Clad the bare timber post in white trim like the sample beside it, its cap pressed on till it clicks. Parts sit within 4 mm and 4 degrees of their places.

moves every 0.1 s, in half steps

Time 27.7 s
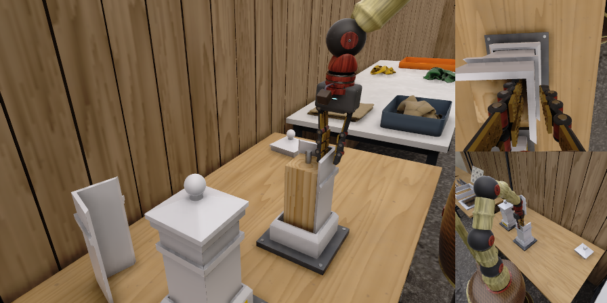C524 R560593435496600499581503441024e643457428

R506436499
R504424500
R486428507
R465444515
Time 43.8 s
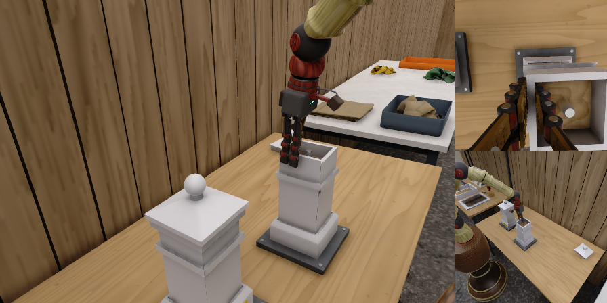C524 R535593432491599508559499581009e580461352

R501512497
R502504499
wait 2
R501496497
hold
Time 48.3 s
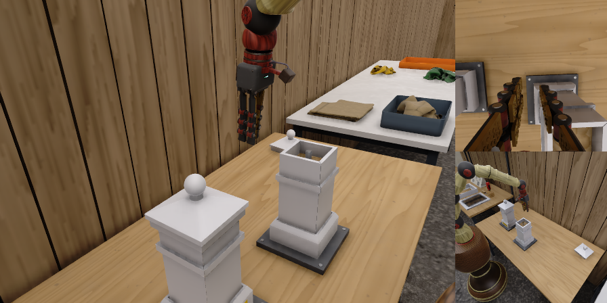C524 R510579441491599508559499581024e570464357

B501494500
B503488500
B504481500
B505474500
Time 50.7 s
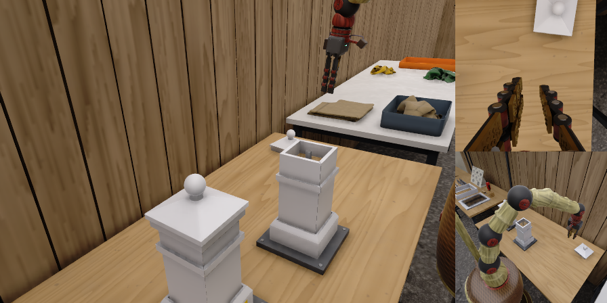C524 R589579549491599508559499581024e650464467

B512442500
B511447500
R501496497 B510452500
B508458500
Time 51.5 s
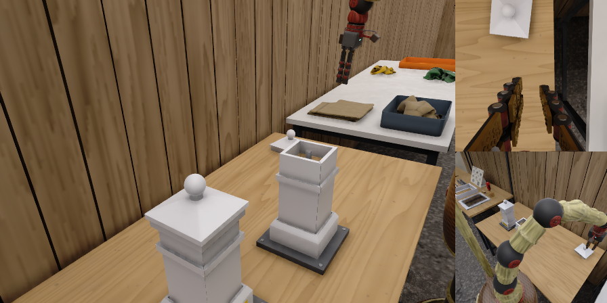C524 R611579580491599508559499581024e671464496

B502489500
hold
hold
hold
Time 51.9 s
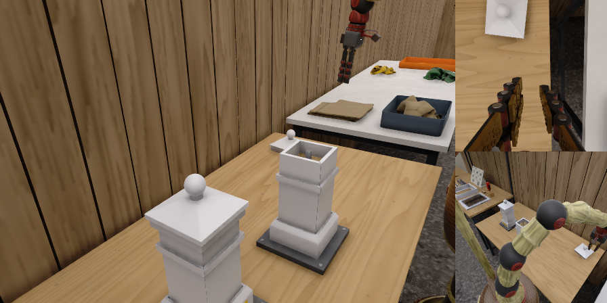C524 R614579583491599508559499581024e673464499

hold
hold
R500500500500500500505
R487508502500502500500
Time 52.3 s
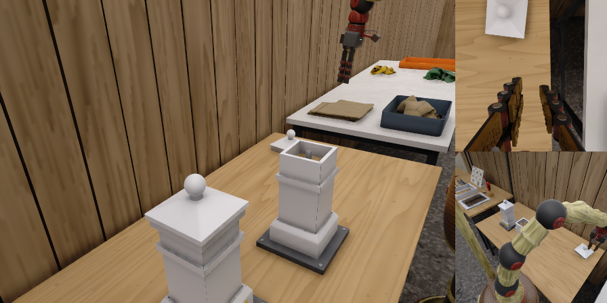C524 R613579583491599508559499581024e672464499

R468522507499504498516
R440544514496504497500
R420562520496506496526
R407572524496508496500
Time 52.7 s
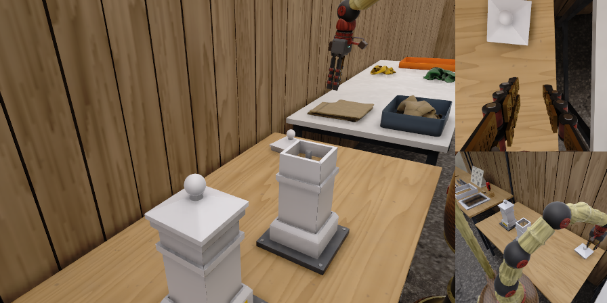C524 R602588586494600506561500579037e663472507

R403574524496510496520
R404574523496510496500
R404572523496510497503
R404574523496510497500
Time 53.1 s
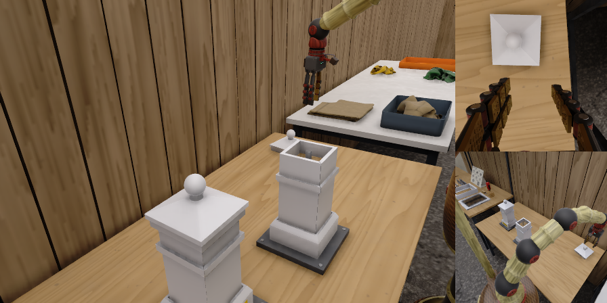C524 R581604592498600502567500574058e646491518

R406576522497508499500
R427580519499506498500
R450578512500506500500
R477562507
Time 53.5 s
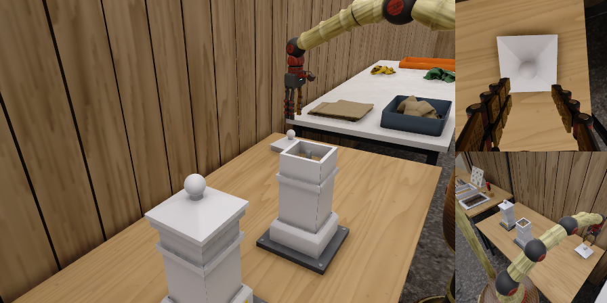C524 R565621595501600500571499571058e633514525

R493540504
R501516502
hold
R504498498
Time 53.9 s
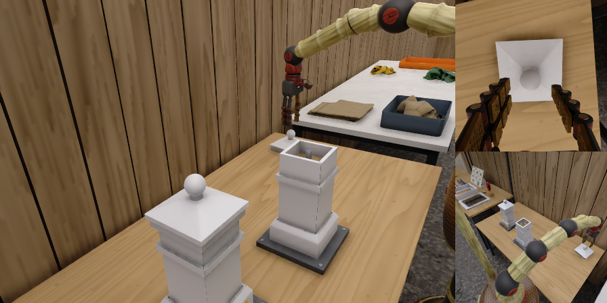C524 R563627596500600500571500570058e632518526

R504498498
R502500499
R503510501
R502526499500500500497
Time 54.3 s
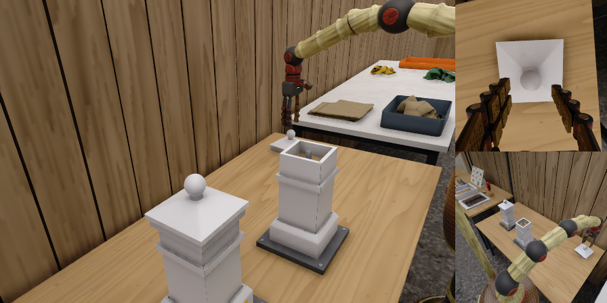C524 R563628596500600500571500570058e632519526

R502542499
R500548500501500502495
R503548501
R504546500
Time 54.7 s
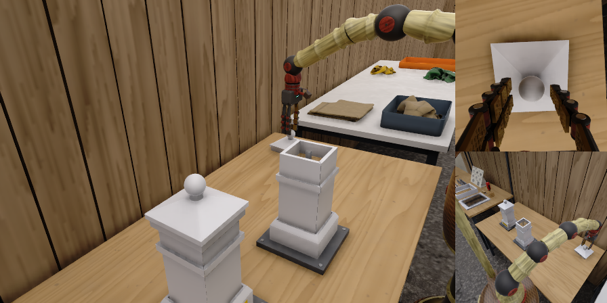C524 R563637596500600500571500570054e630525527

R504538498
R504530498
R504514498
hold
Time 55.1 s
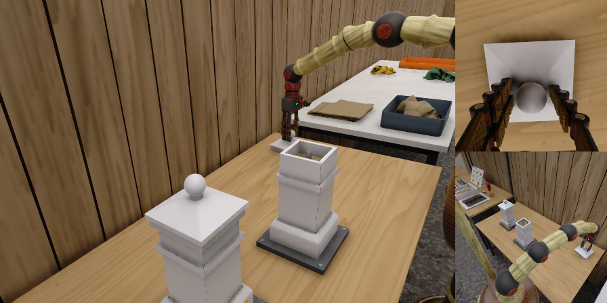C524 R563645596500600500571500570053e630529528

hold
R504496498498500501460
R502496499498500501460
R503496501500500500460
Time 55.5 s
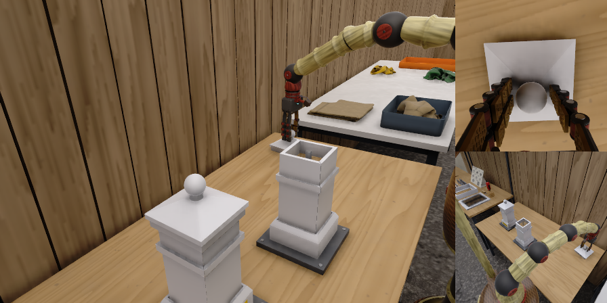C524 R563645596500600500571501570053e630529528

hold
hold
R504496498500500500460
R504496498500500500460
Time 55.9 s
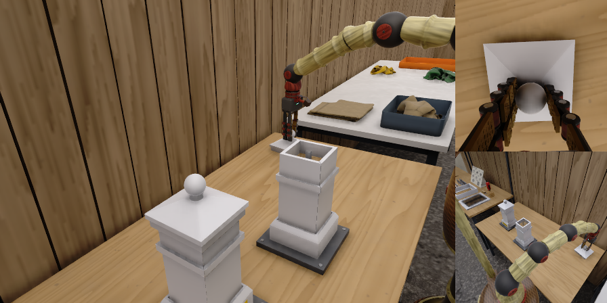C524 R563645596500600500571500570038e630529528

hold
hold
hold
hold
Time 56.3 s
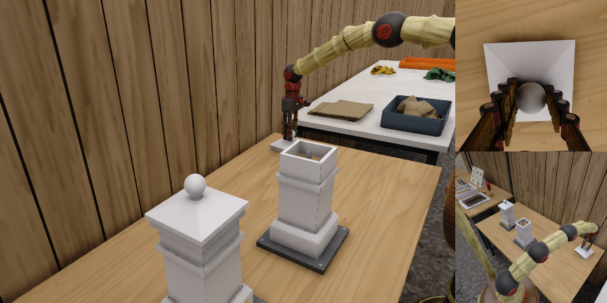C524 R563645596500600500571500570037e630529528

hold
hold
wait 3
R504476496
R504452491500498500500
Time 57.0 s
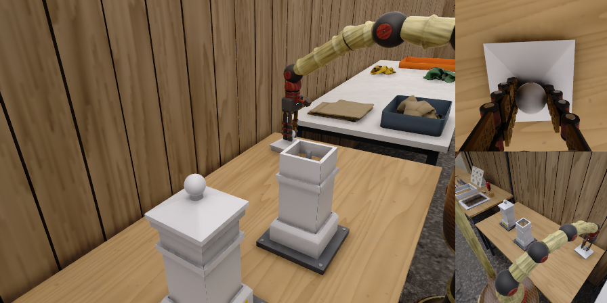C524 R563645596500600500571500570037e630528528

R504418476501496502500
R504396453500494500500
R502388432500494500500
R501394417499494498500
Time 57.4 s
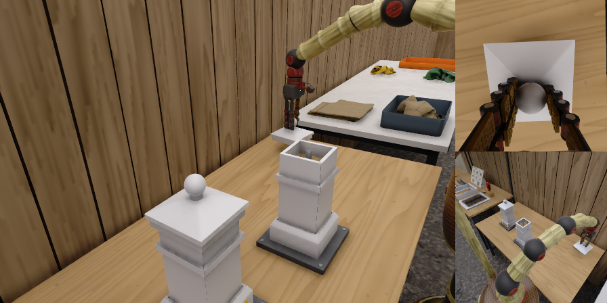C524 R563626587499600501568500573037e633510521

R499404409499494498500
R496408403497494499500
R495414400497494499500
R495418395497494499500
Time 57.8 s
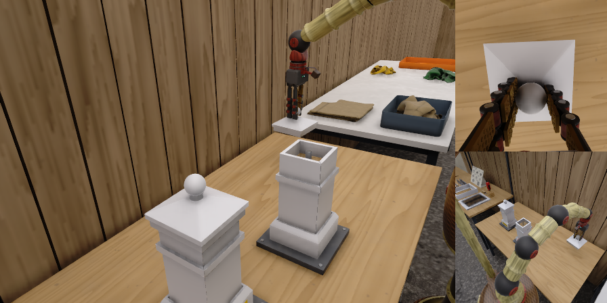C524 R562608568499600501565500576037e636492507

R492426390
R488428387498496501500
R487430386
R487432386499496498500
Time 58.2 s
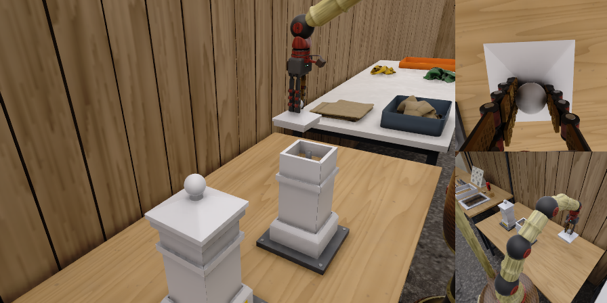C524 R560594545499600501563500578037e641478493

R487432386
R486434386497496499500
R487434386
R489438385
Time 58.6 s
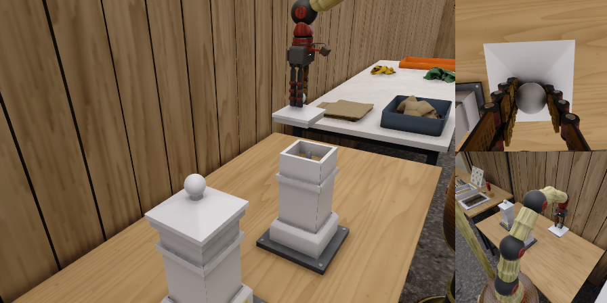C524 R557582521500600500561500579037e645470479

R487442381500498500500
R488446378
R487450377498496501500
R489456376
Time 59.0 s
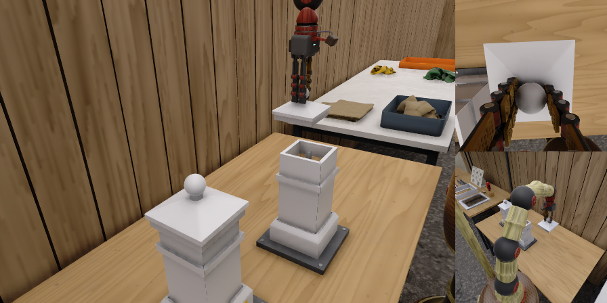C524 R554571496500600501560499580037e649464468

R491462375497498499500
R488464374
R490470373
R489476371
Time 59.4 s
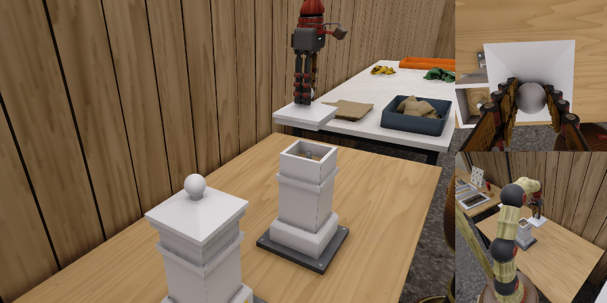C524 R551565473500600501559499581037e650461458

R490480373498498501500
R492486377
R495498397
R496512421
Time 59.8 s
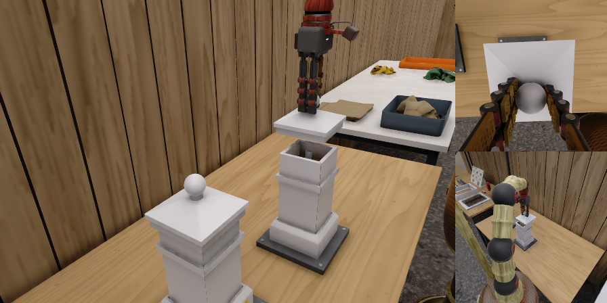C524 R549563445500600501559499581037e650462449

R497524454
R501528479
R503518496
hold
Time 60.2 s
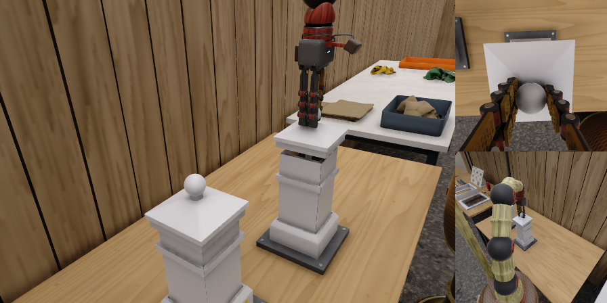C524 R548569439500600500559500581037e647463447

hold
hold
R502500499
R498508501
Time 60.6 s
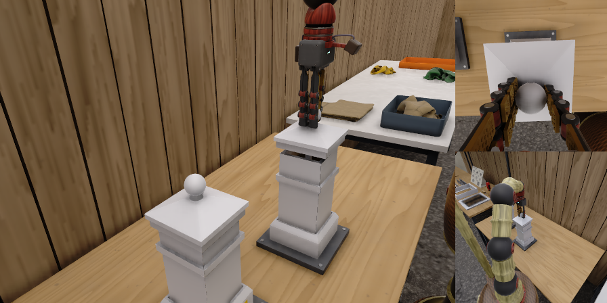C524 R548569439500600500559500581037e647463447

R499514503
R501516502
R504518500
R504518500
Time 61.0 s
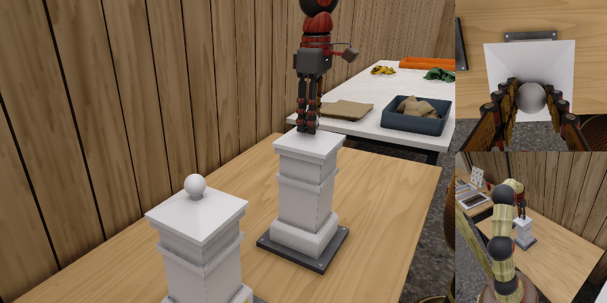C524 R547574439500600500559500581037e646465447

R504518500
R503518501
R503518501
R504516500
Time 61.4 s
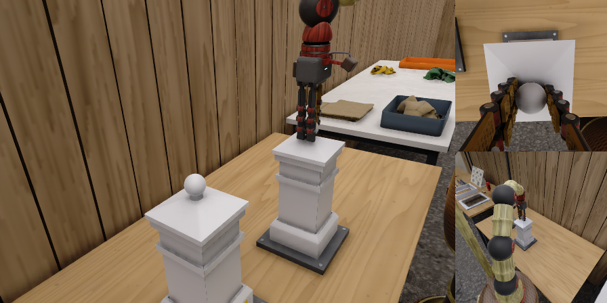C524 R547578439500600500559500581037e644466447

R504520500
R504528500
R504534500
R504540500503500496500
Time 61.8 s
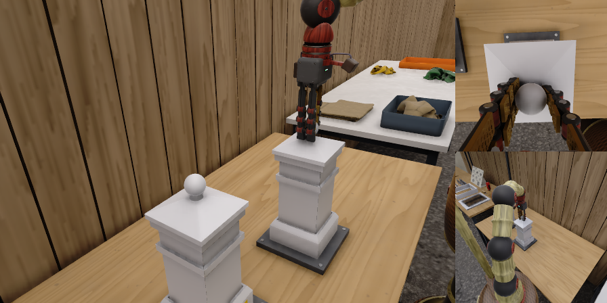C524 R547578439498600499559501581037e643466447

hold
hold
R505518497
R505504497
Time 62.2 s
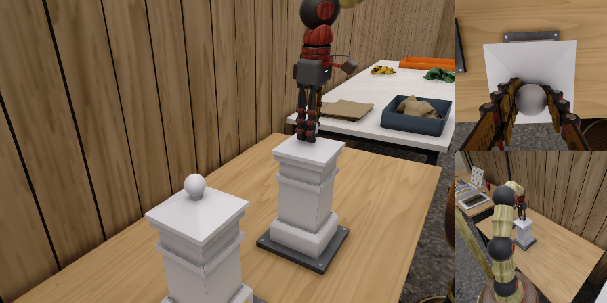C524 R547579439499600500559501581036e643467447

R505496497
R505488497
hold
hold
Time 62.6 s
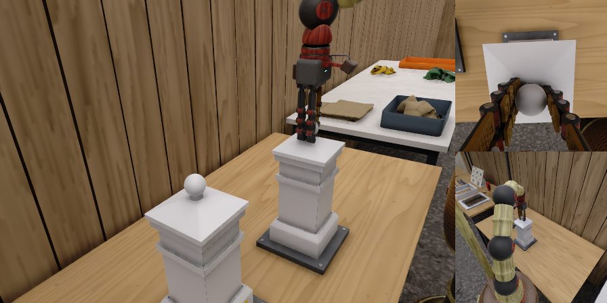C524 R547579439500600500559500581036e644466447

R505486497
R504484498
hold
hold
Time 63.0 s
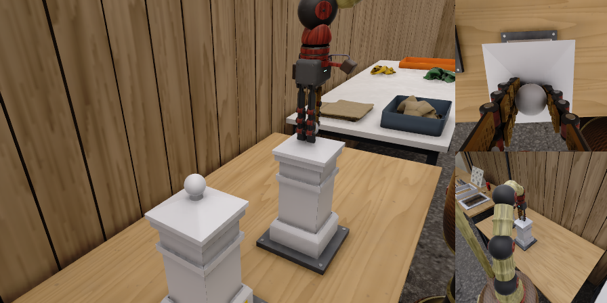C524 R547579439501600501559499581036e644466447

R504494500
hold
R504496500500500500500
hold
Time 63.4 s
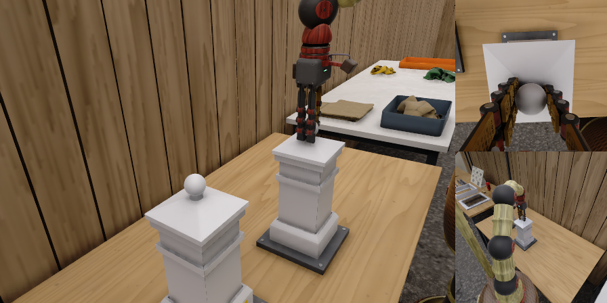C524 R547579439500600501559499581036e644466447

R503496501
hold
hold
hold
hold
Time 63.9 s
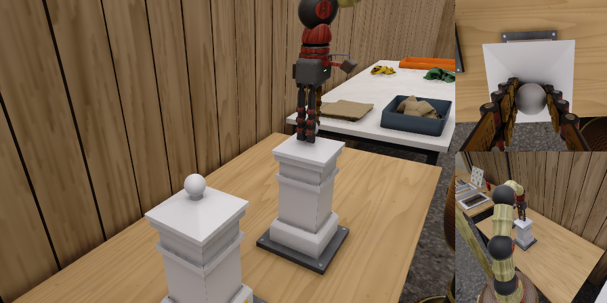C524 R547579439501600501559499581036e643466447

hold
hold
hold
R503496501500500500523
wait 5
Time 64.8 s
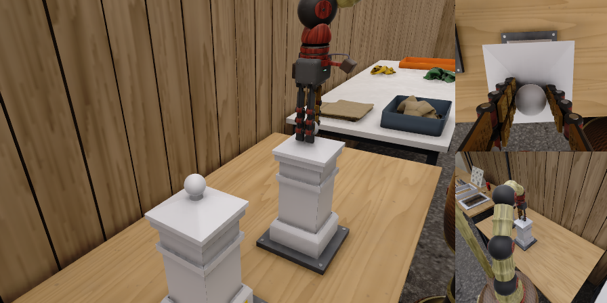C524 R547578440501600501559499581046e643466447

hold
hold
R504494498
R504476498
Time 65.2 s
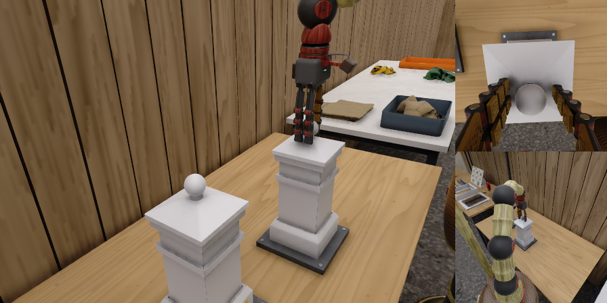C524 R547578440501600501559499581060e643466447

R505452497498500501504
R511418499
R518398500500500500515
R530394503
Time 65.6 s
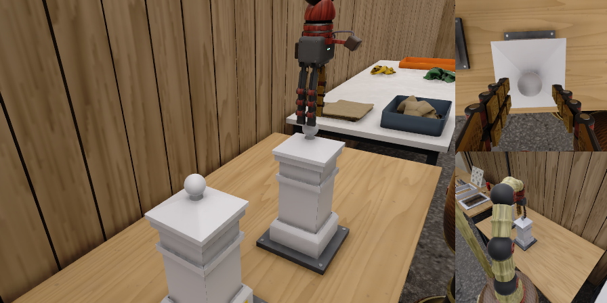C524 R549564439500600500559500581060e649462447

R542408504500500500520
R540432504
R530454503
R516478501
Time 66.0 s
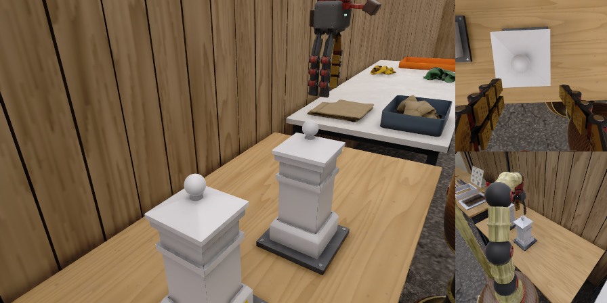C524 R556549440500600500559500581080e658457448

hold
hold
hold
R504494500
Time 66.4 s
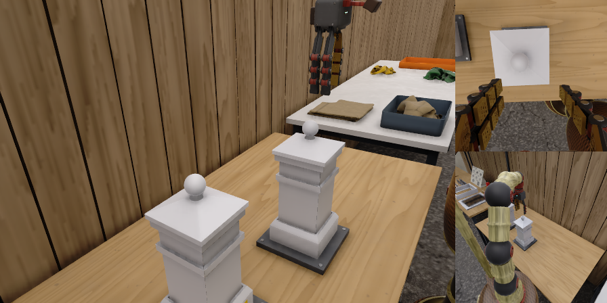C524 R556549440500600500559500581080e659456448

hold
hold
R504496500
hold
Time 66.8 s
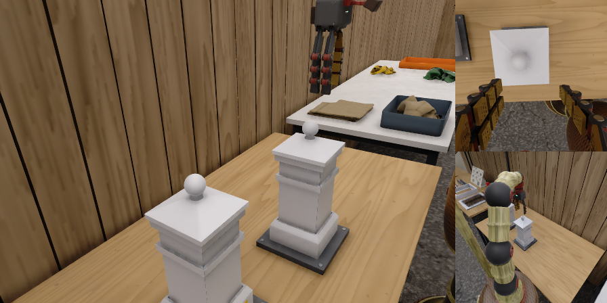C524 R556549440500600500559500581080e659456448

hold
hold
hold
hold
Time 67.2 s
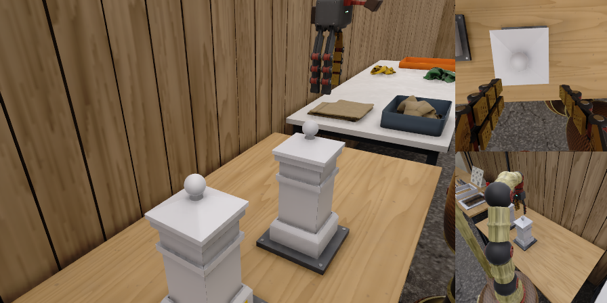C524 R556549440500600500559500581080e659456448

hold
hold
hold
hold
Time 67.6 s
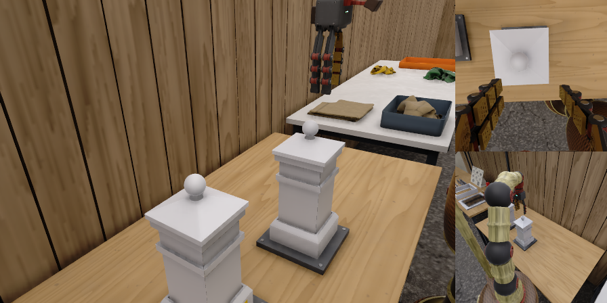C524 R556549440500600500559500581080e659456448

done
